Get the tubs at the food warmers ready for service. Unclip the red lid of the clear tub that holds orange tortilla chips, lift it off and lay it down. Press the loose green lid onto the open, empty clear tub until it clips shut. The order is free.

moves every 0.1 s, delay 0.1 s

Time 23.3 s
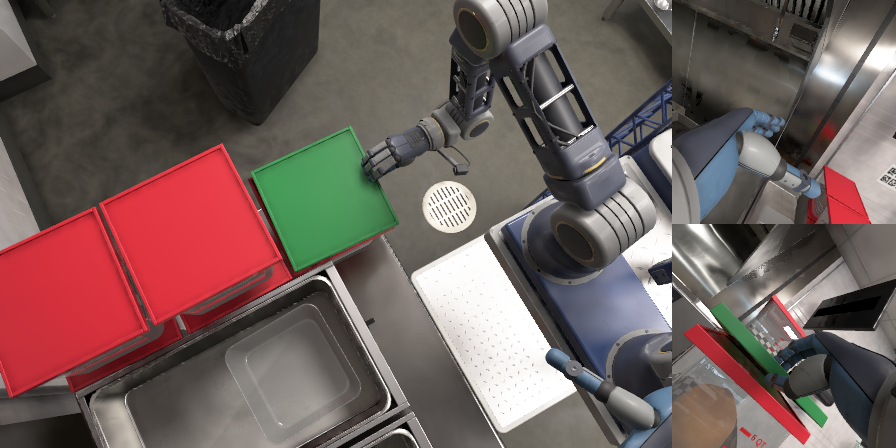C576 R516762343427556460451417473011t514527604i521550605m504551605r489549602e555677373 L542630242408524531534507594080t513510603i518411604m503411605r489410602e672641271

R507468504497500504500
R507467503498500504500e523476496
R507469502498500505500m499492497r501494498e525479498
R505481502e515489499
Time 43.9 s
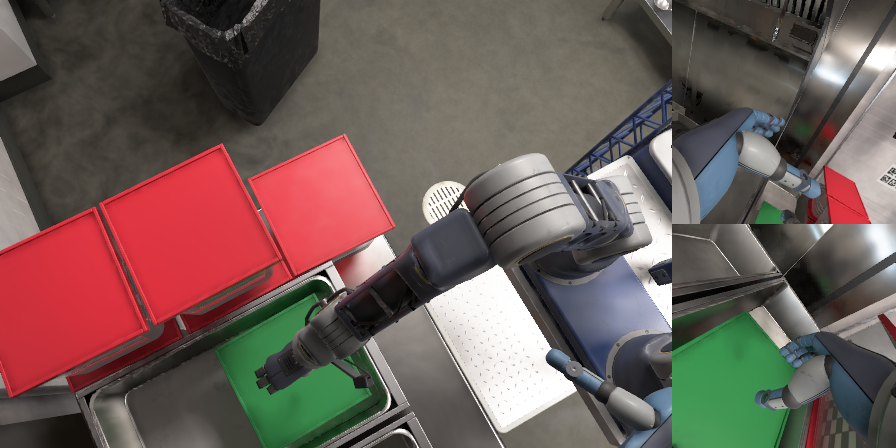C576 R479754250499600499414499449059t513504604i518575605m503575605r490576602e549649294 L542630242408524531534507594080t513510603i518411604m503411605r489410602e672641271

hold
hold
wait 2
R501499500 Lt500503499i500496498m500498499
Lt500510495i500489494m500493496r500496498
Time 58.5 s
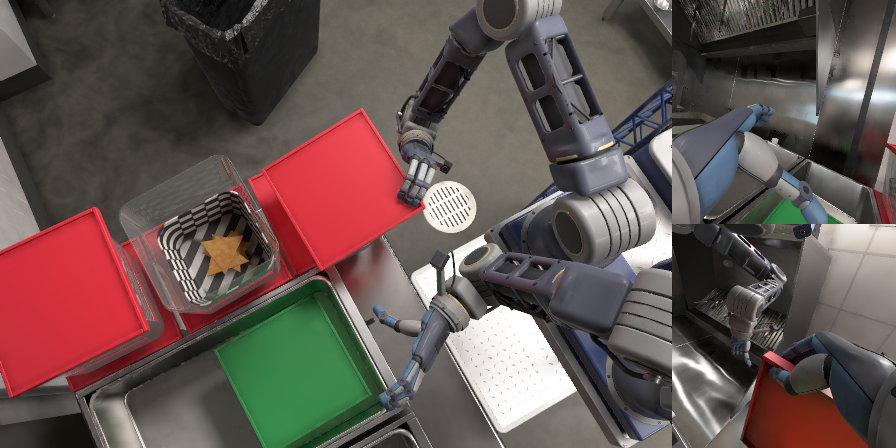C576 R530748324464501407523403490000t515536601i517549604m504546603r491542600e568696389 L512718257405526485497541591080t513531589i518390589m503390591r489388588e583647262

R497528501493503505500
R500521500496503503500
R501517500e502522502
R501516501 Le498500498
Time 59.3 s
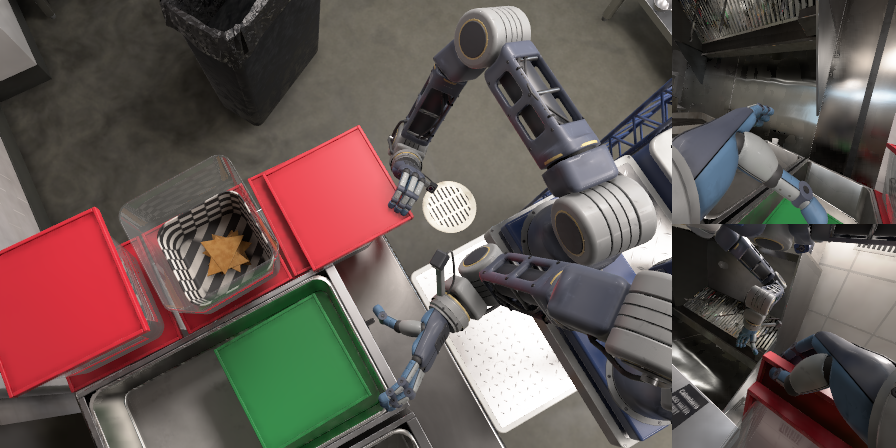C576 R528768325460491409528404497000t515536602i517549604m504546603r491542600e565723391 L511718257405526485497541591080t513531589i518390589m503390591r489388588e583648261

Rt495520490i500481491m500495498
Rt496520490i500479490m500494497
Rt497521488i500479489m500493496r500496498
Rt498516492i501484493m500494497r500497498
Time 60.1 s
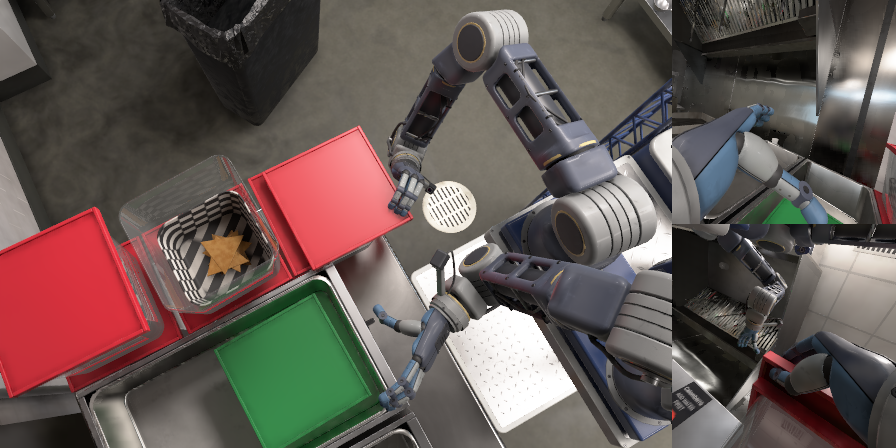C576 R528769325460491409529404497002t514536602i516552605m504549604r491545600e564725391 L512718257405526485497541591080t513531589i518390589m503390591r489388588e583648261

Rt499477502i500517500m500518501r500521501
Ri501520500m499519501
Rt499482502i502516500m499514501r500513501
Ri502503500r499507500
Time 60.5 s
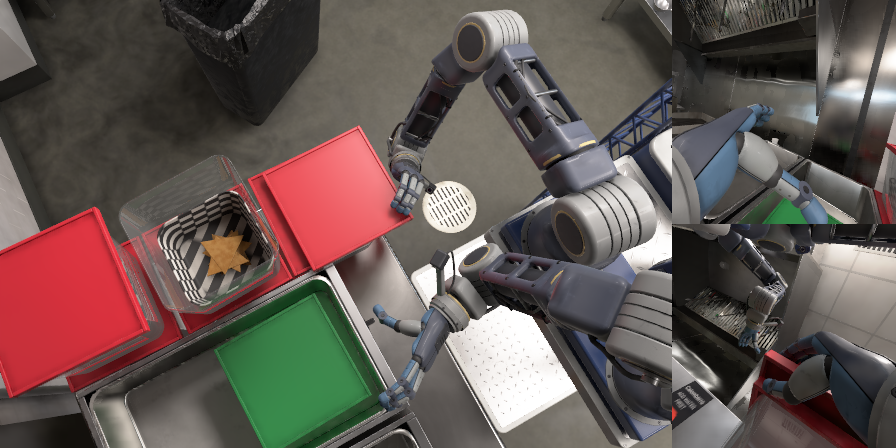C576 R528769325460491409529404497038t513517604i516569605m504566605r490564602e564725391 L511718257405526485497541591080t513531589i518390589m503390591r489388588e583648261

Ri501496500
Rt500498500m500499500
hold
R502499500t500497500i500502500m500502500r500503500
R507501501t500497500
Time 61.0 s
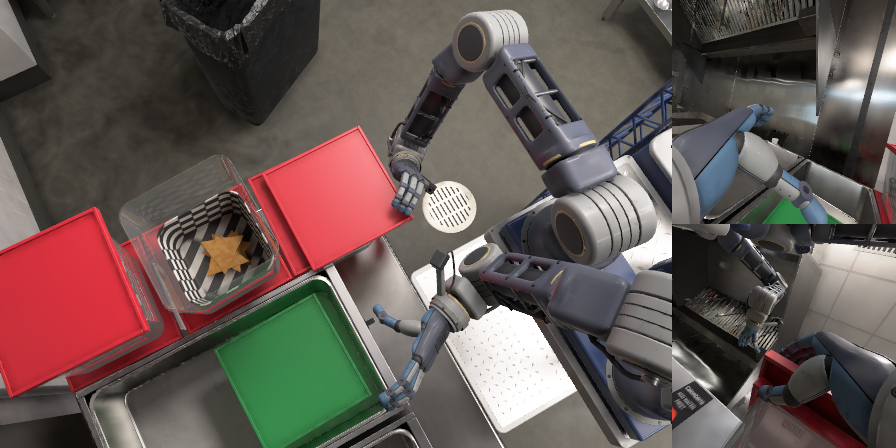C576 R528769325460491409529404497044t512512604i518568605m504568605r490568602e564725391 L511718257405526485497541591080t513531589i518390589m503390591r489388588e583647261

R512503503t500495500i500505500m500505500r500504500
R517502505
R521501506t500495500i500504500m500505500r500504500
R522500506m500503500
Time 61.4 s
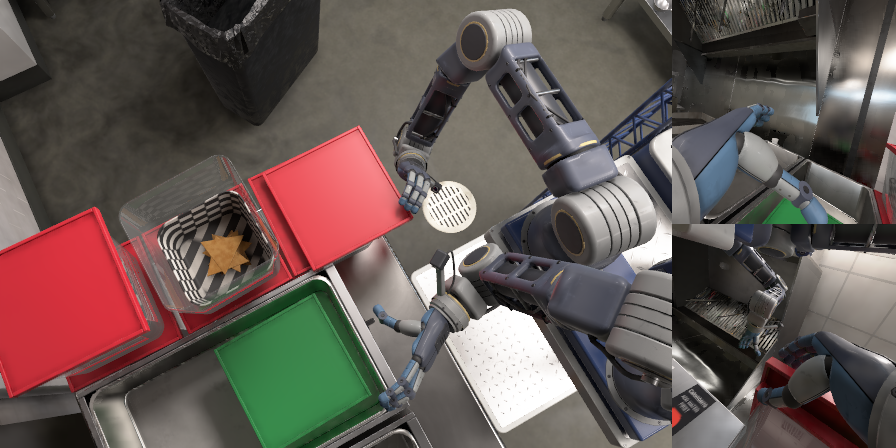C576 R532770327460491409528404497052t512507604i518572605m504572605r489572602e567726392 L511718257405526485497541591080t513531589i518390589m503390591r489388588e583647261

R523498506t500497500i500503500m500503500r500503500
R523490506
R523480506
R523469506e521470506
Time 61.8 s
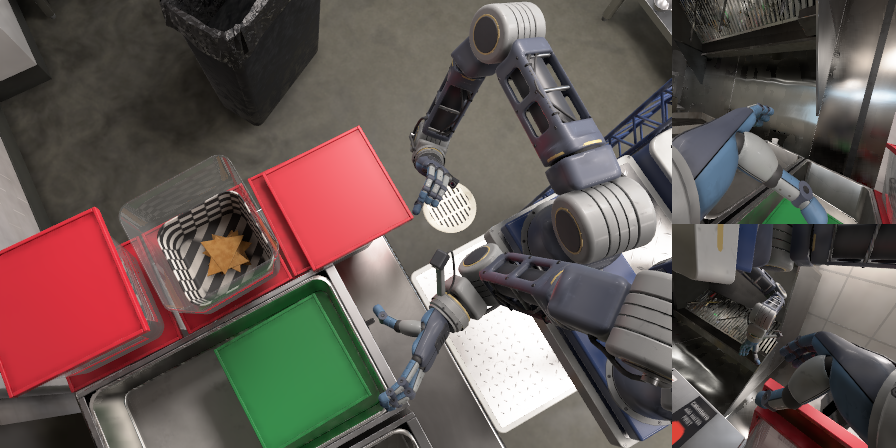C576 R542769329460491409528404497059t512504604i518575605m503575605r489575602e572723394 L511718257405526485497541591080t513531589i518390589m503390591r489388588e583647261

R522465506
R514476504
R505491501
hold
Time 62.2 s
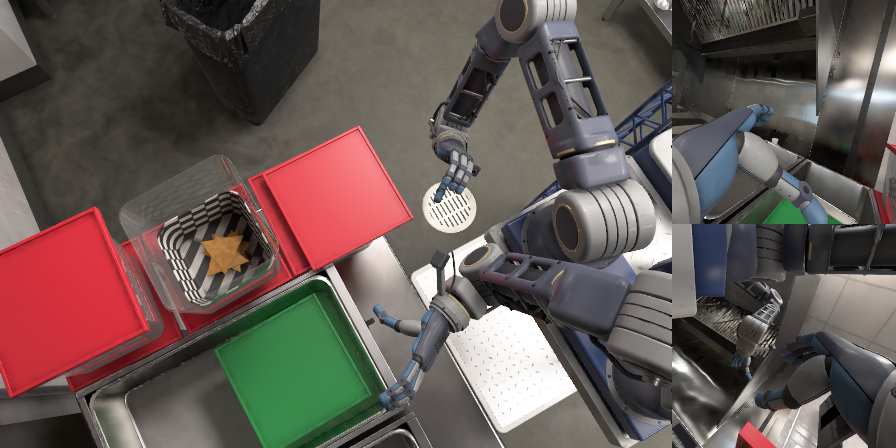C576 R550757332460491409528404497059t512504604i518575605m503576605r489575602e580711396 L512718257405526485497541591080t513531589i518390589m503390591r489388588e583648261

hold
hold
hold
R501500501
hold
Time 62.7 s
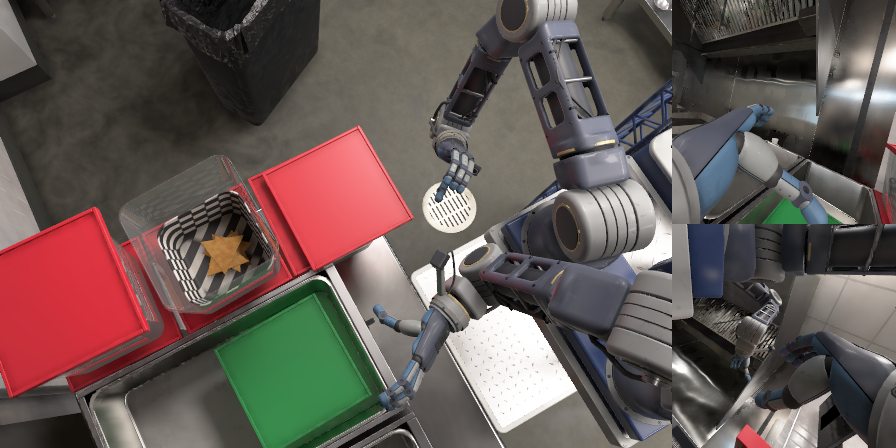C576 R549757332460491409529404497059t512504604i518575605m503576605r489575602e580710396 L512718257405526485497541591080t513531589i518390589m503390591r489388588e583648261

hold
hold
hold
hold
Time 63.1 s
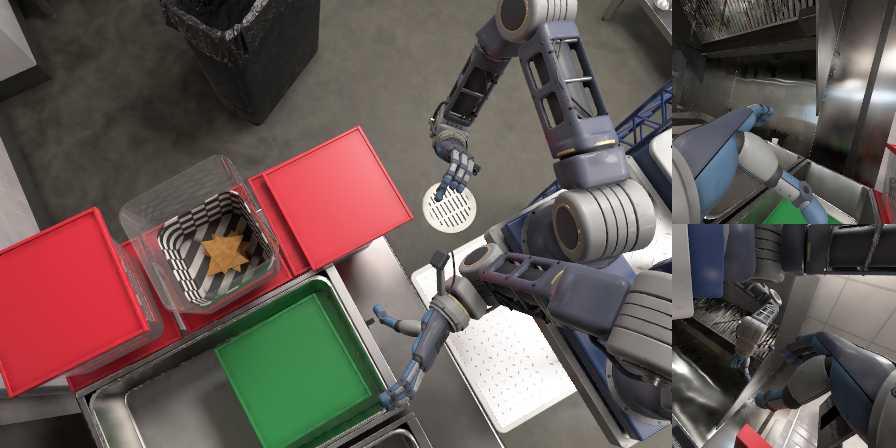C576 R549757332460491409529404497059t512504604i518575605m503576605r489575602e580711396 L512718257405526485497541591080t513531589i518390589m503390591r489388588e583648261

hold
hold
hold
hold
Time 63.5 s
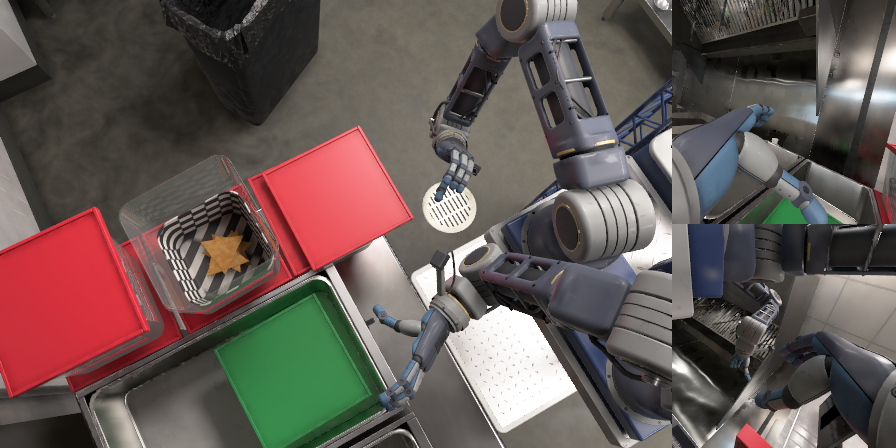C576 R549757332460491409529404497059t512504604i518575605m503576605r489575602e580711396 L512718257405526485497541591080t513531589i518390589m503390591r489388588e583648261

done
